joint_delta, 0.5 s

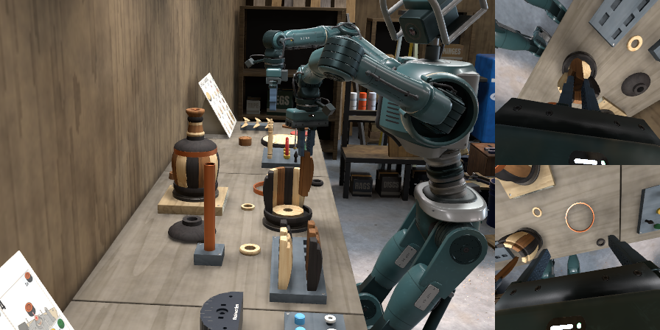R joints 130 47 -122 95 -64 88 -140, 468 -268 309, -1 0 -100, 0 -100 0, 110. L joints 118 26 -110 116 110 -74 19, 365 63 234, 0 0 -100, 89 45 0, 16. Torso joints 414. Base. Camera 416 1632 634, 7 -96 -27, -100 -8 2

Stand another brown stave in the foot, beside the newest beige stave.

R500500500500501500500500 L457373489453474555618484 B500500500
